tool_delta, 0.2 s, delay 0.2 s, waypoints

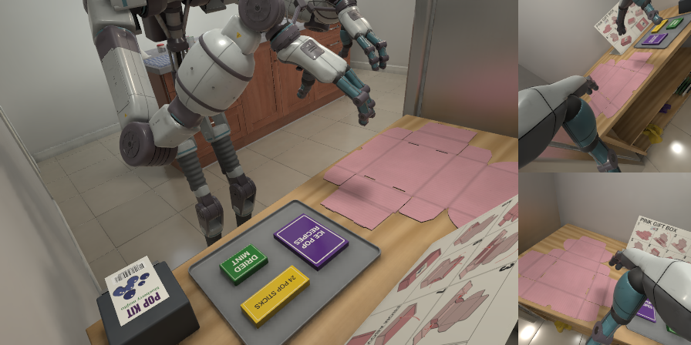R 129 279 678, 18 95 24, 64 7 -76, 119, tips 21 -34 140, 30 149 141, 6 150 141. L 269 294 1011, 8 100 -2, -35 5 93, 119, tips 21 41 132, 30 -157 134, 6 -157 134. Base. Camera 1363, -7 54 84, 99 14 0

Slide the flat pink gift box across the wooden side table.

R478517525503515501500t500507504i500495505m500494505 L554421536504498519500t501500500i500500500m500500500 B500500499
